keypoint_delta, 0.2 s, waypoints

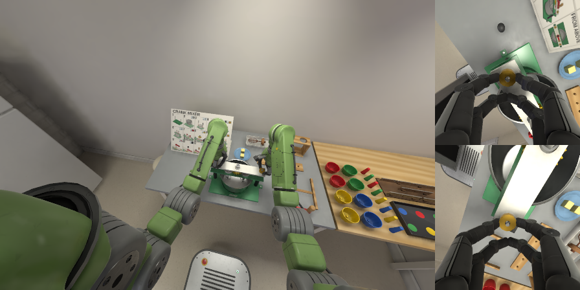R 249 650 399, 0 100 -1, -27 1 96, 21, tips 18 -18 146, 18 19 146, -18 5 142, -18 -4 141. L -1 650 435, 0 100 0, 68 0 74, 21, tips 19 18 145, 18 -19 146, -18 -5 141, -18 5 140. Base. Camera 832, 0 75 66, 100 0 0

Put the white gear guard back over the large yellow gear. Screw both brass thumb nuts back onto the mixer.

R499500500497500515505500486t501533482i498455471m500469478r500530479 L499500498491500487507500513t499469483i504544473m500527482r500473482 B500500500
